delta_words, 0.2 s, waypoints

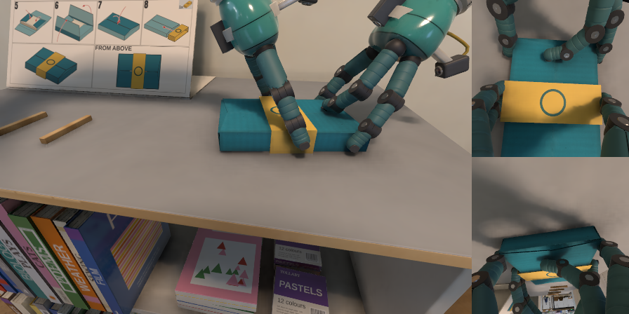R 131 109 290, -54 84 -1, -6 -5 -100, 81, tips 0 -68 146, 12 67 149, -12 -6 135. L 67 109 292, 44 90 -1, 2 -2 -100, 124, tips 0 75 145, 12 -65 147, -12 -66 146. Base. Head 11 32. Camera 189, 0 52 85, 100 0 0

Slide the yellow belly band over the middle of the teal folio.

R right 1 down 4 near 3 tipnear 1 ccw 1 close 15t500521504i500476504m500503503 L right 3 down 1 away 2 tipaway 0 close 15t500488504i500514503m500504501 B500500500
